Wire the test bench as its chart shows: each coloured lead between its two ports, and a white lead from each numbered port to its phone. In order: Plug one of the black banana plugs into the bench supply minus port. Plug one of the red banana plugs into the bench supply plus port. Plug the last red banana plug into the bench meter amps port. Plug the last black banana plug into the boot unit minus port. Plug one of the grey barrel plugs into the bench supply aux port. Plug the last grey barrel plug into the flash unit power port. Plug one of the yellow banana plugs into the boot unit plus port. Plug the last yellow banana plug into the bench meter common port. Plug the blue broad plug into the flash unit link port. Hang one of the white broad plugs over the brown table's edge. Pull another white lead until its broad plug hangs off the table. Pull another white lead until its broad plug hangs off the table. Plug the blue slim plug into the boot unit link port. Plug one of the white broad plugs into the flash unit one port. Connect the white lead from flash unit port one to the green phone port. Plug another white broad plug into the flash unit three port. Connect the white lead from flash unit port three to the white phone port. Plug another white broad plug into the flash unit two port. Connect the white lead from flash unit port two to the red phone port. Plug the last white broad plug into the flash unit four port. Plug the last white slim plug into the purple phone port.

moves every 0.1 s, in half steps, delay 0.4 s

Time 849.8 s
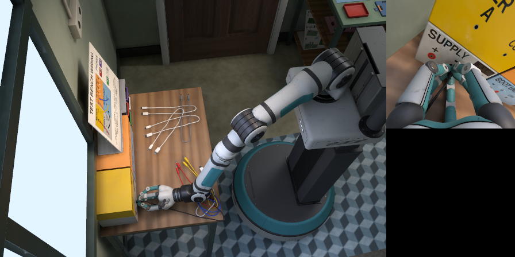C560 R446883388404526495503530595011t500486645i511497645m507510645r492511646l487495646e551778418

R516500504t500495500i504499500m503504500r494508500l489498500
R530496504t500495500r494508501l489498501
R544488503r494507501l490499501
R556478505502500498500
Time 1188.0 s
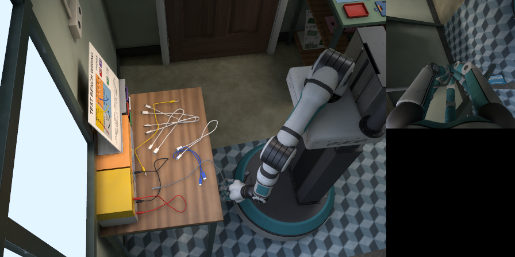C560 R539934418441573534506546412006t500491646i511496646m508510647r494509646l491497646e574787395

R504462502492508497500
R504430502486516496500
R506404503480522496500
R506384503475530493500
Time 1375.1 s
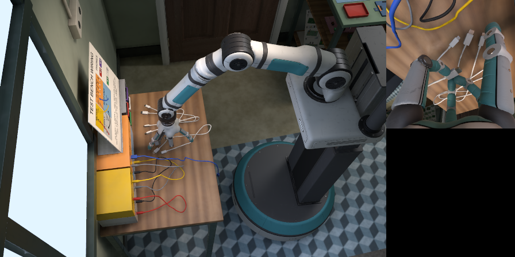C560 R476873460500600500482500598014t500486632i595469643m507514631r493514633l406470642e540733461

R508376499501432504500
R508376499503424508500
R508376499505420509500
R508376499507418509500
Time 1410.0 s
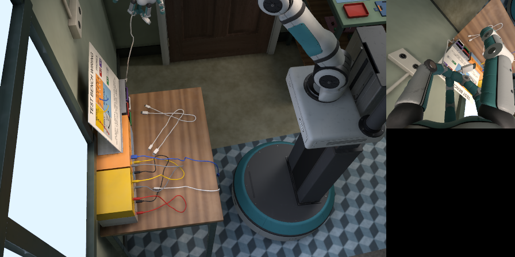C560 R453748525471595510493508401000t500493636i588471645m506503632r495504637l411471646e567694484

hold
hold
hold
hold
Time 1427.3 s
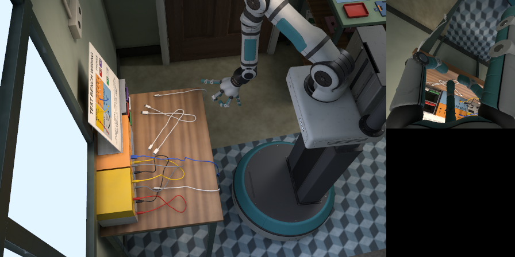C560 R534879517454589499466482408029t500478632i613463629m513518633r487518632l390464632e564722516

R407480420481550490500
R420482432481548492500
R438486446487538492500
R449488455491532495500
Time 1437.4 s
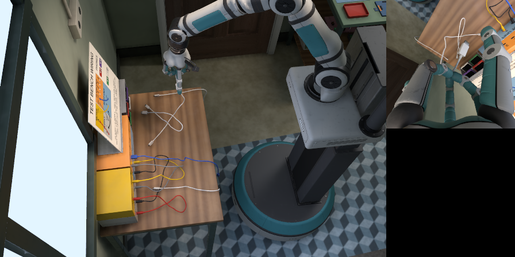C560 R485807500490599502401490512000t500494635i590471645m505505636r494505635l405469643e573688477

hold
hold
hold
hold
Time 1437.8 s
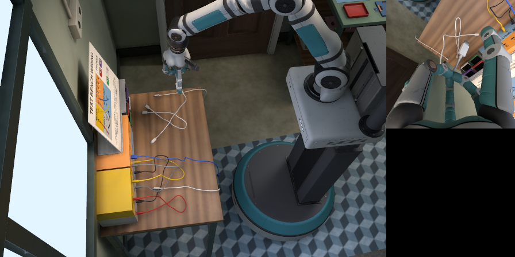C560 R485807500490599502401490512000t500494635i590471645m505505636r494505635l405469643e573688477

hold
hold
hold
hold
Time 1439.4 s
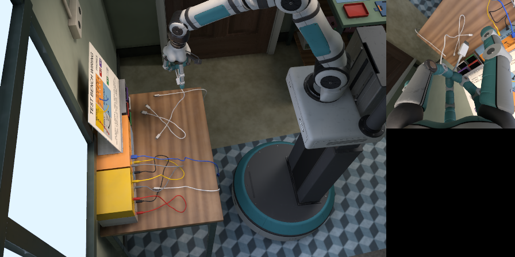C560 R485798501487599503401487495000t500494635i589471645m505505636r494505635l405469643e577685476

R493430495511460505500
R493434493510460503500
R489434491510460503500
R489434489511458505500
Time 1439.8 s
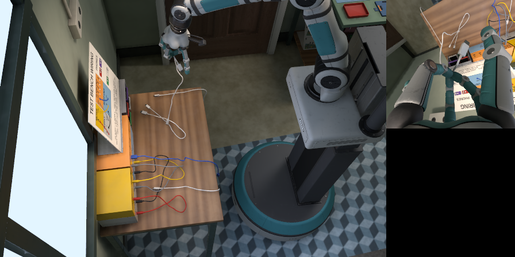C560 R483778502479598505411483458000t500494635i589471645m505506636r494505635l405469643e587679473

R488434486511458505500
R490438487512460503500
R491448489510468503500
R495464493508478503500
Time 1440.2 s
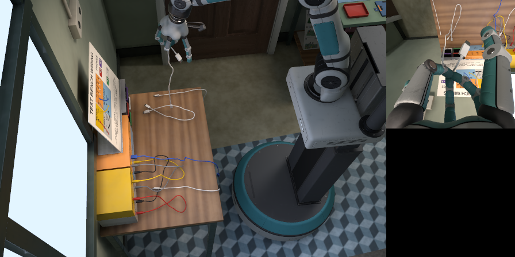C560 R480766500475597505426484435000t500494635i589471645m505506636r494505635l405469643e590677472

R498480498504488502500
hold
hold
hold
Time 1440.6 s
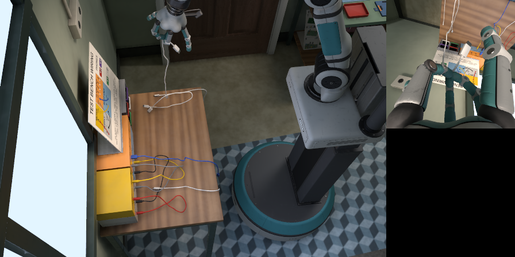C560 R478754497471595506447489416000t500494635i589471645m504506636r494505635l405469643e593676470

hold
R502498500
hold
hold
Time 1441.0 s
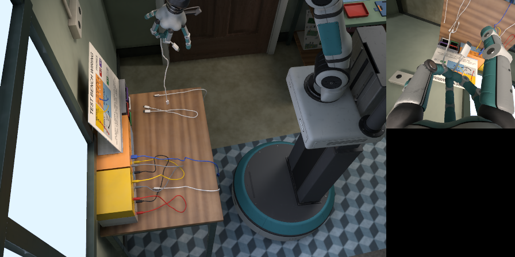C560 R477752497470595506450489414000t500494635i589471645m504506636r494505635l405469643e594675470

hold
hold
hold
hold
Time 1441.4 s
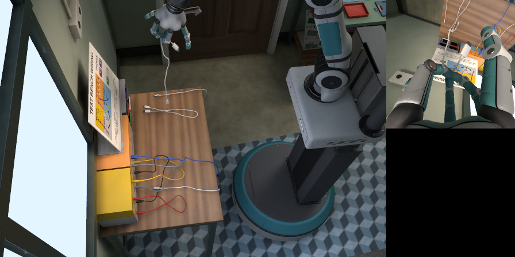C560 R477752497470595506449489414000t500494635i589471645m504506636r494505635l405469643e594675470

hold
hold
hold
hold
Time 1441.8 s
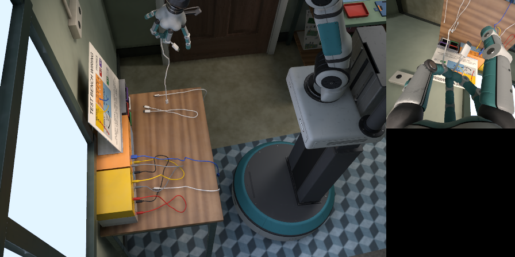C560 R477752497470595506449489414000t500494635i589471645m504506636r494505635l405469643e594675470

hold
hold
hold
R491498491502494500500
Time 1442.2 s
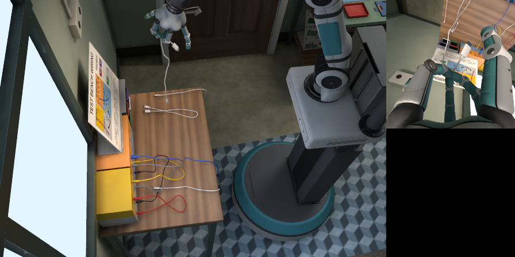C560 R477752497470595506449489414000t500494635i589471645m504506636r494505635l405469643e594675470

R479498477502486498500
R461498461504478499500
R446498447506470499500
R439498440508468499500
R437498440506468499500
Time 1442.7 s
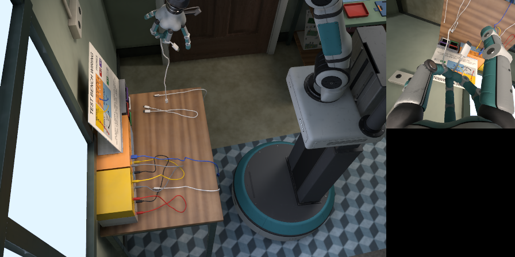C560 R476752496470595506451490414000t500494635i589471645m504506636r494505635l405469643e593676470

R437498440506466501500
R441502440506468503500
R452514450506474501500
R464530465504480499500
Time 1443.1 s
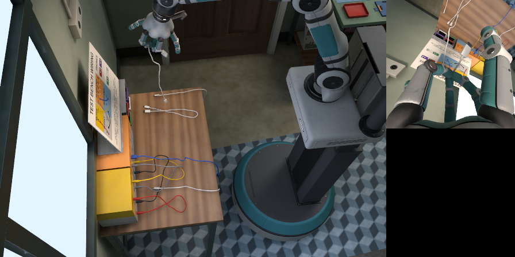C560 R465752485471596504469495405000t500494635i589471645m504506636r494505635l405469643e584680469

R480544481500490498500
R495552495500496496500
R502550502500500496500
R504546502499500496500
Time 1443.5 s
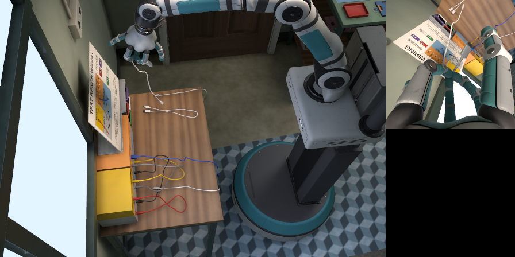C560 R452754472471596502492499400000t500494635i589471645m504506636r493505635l405469643e573687466

R504538502499500496500
R502536502
R502534500500500496500
R502532500500500496500
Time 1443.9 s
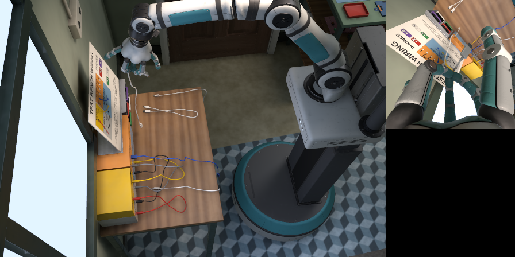C560 R449765470474596501497501400000t500494635i589471645m504506636r493505635l405469643e567691465

R502528502499500496500
R504522502
R504510502500500498500
hold
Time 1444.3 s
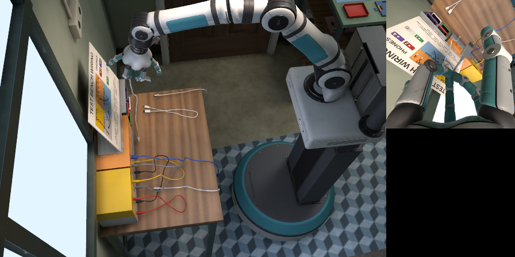C560 R450773470477597501497500400000t500494635i589471645m504506636r493505635l405469643e565693465

R502498500
hold
hold
hold
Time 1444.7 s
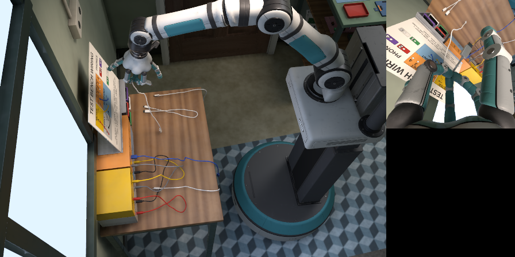C560 R450779470479598501497500400000t500494635i589471645m504506636r493505635l405469643e563695465

hold
hold
hold
hold
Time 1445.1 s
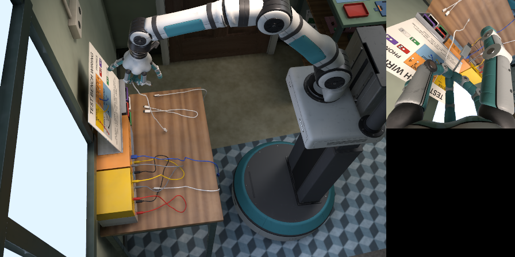C560 R450779470479598501497500400000t500494635i589471645m504506636r493505635l405469643e562695465

hold
hold
hold
hold
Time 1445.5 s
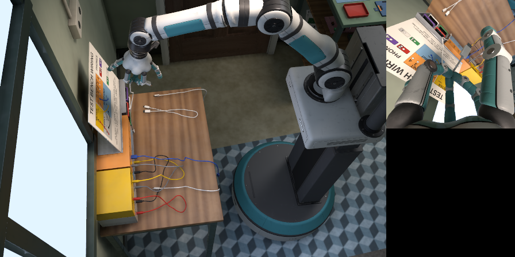C560 R450779470479598501497500400000t500494635i589471645m504506636r493505635l405469643e562695465

hold
hold
hold
R504512502500500498500
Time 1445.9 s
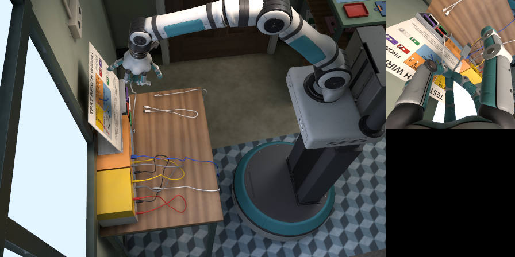C560 R450779470479598501497500400000t500494635i589471645m504506636r493505635l405469643e562695465

R505532505500498496500
R507564507501494494500
R511590507501490490500
R515610510501490488500
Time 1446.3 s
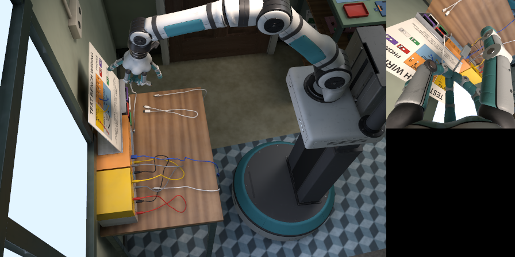C560 R450779470479598501497500400000t500494635i589471645m504506636r493505635l405469643e562695465

R519618510499490488500
R529618508499490488500
R540616505501492490500
R554610503501494492500
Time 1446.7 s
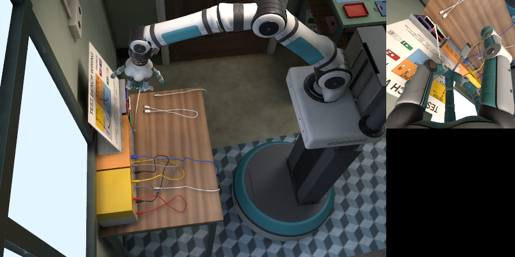C560 R451792471485599501501501400000t500494635i589471645m504506636r493505635l405469643e558700466

R566604500499496494500
R577596497499496496500
R585590495500498496500
R592584493500500496500
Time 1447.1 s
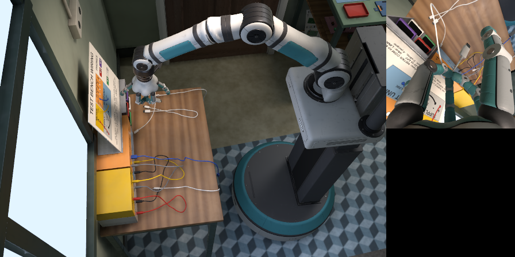C560 R458821472494600501509501400000t500494635i589471645m504506636r493505635l405469643e551709467

R596580494
R599576494500500498500
R604570493
R610562492
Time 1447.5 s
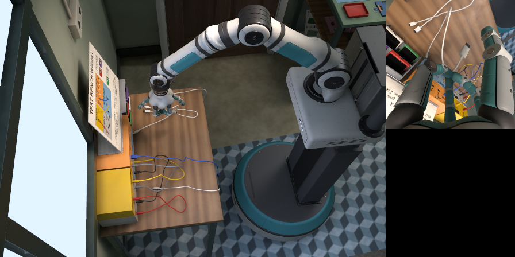C560 R475843472498600500511500401000t500494635i589471645m504506636r493505635l405469643e551710467

R614554492
R614552492500500502500
R612554494501498506500
R597562496502496518500
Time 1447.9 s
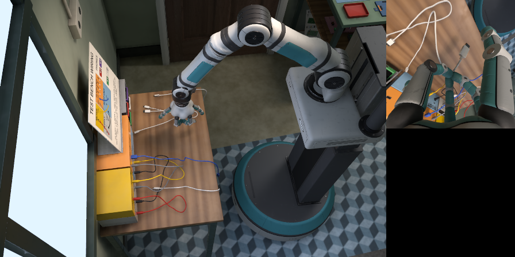C560 R494858470499600500511500401000t500494635i589471645m504506636r493505635l405469643e551710467

R578566502502496532500
R560564507497498540500
R543558507493500543500
R528552503488502549500
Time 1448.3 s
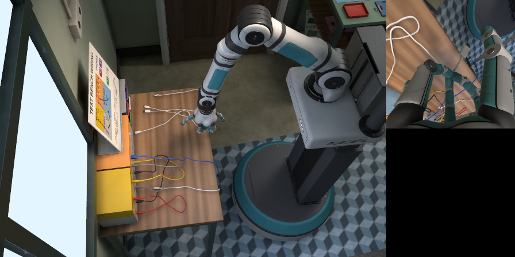C560 R519870469497600501512501401000t500494635i589471645m504506636r493505635l405469643e551710467

R516546504490502551500
R508540503492500551500
R504534500494500548500
R502524500497502538500
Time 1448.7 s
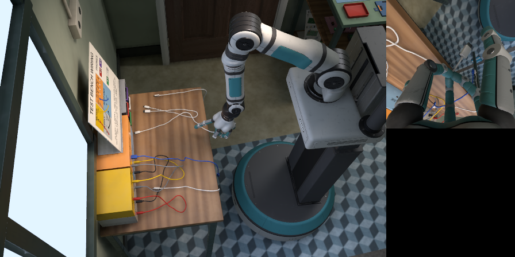C560 R531884469470595498513502401000t500494635i589471645m504506636r493505635l405469643e544722472

R502514502499502526500
hold
hold
hold
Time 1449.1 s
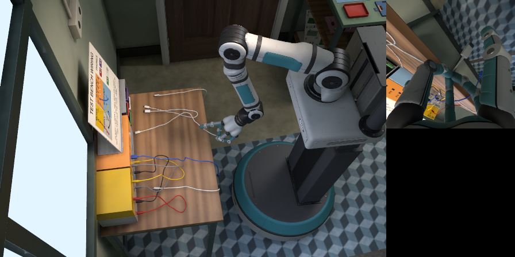C560 R533892469438578492512499401000t500494635i589471645m504506636r493505635l405469643e539747482

hold
hold
Rt500513487i502500499m492488488r510490488l498500499
Rt500503492i511497494m498497494r504499494l492497494
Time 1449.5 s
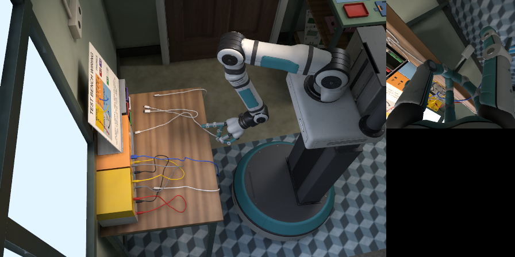C560 R532894470430571492511500401000t500494635i589471645m504506636r493505635l405469643e539756484

Rt500491497i517495489m505507496r496510500l487496491
Rt500487499i515495490m506509498r496511498
Rt500486501i512496491m508511499r494513500l490497492
Rt500492501i509497493m504506500r496506499l493498494
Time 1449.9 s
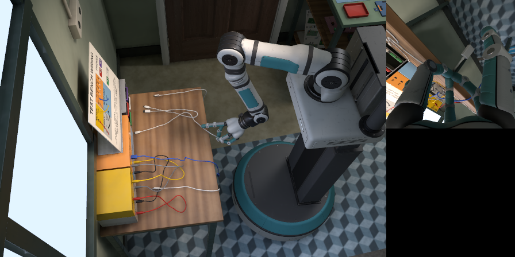C560 R532894470430571492511500401000t500494635i590471645m504506636r493505635l404469642e539756484

Rt500498500i507498494m502503500r498502500
Rl497499497
Ri502499498
hold
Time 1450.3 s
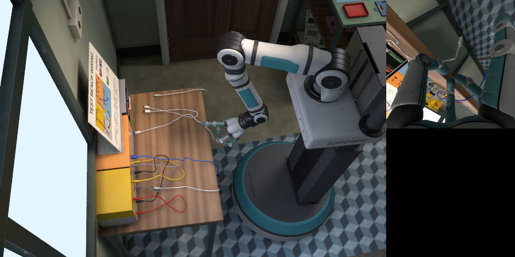C560 R532894470430571492511500401021t500481633i607465634m510514632r489515633l391465633e539756484

Rl498499498
hold
hold
Rl499500499
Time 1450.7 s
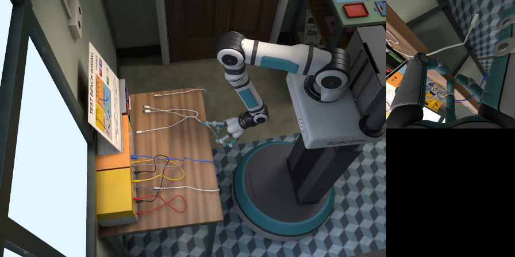C560 R532894470430571492511500401024t500480633i613463629m511516632r488516633l389464631e539756484

hold
Rt500492507i496501504m505507507r495507507l504501504
Rt500474515i488504510m518524516r483524516l512504510
Rt500449516i479507515m532544517r468544516l521507515
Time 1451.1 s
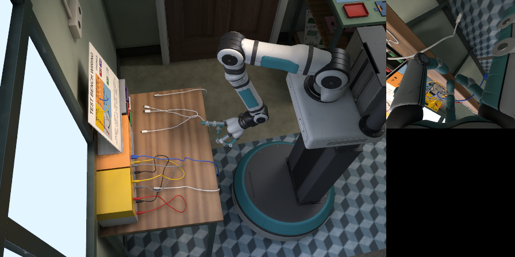C560 R532894470430571492511500401024t500480633i613463629m511516632r488516633l387463629e539756484

Rt500441507i476508514m534546508r467546507l524508514
Rt500456499
Rt500476496i491503504m514520495r486520495
hold
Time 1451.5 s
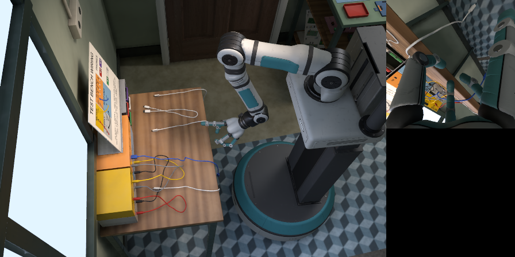C560 R532894470430571492511500401055t500465644i607465635m521528644r479529644l393465635e539756484

Rr496505499l501500501
hold
hold
hold
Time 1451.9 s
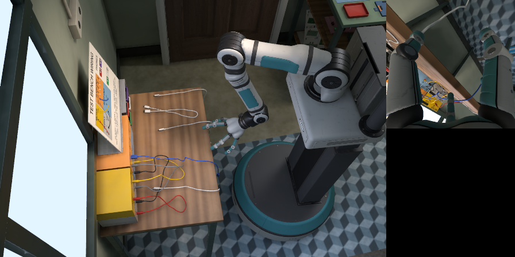C560 R532894470430571492511500401158t500411647i586472646m551571647r449571647l414472646e539756484

hold
hold
hold
hold
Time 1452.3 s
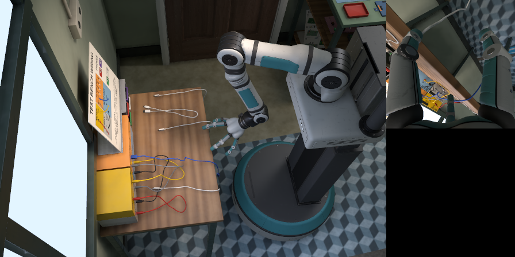C560 R532894470430571492511500401158t500410646i586472646m553573646r447573647l414472647e539756484

hold
hold
hold
hold
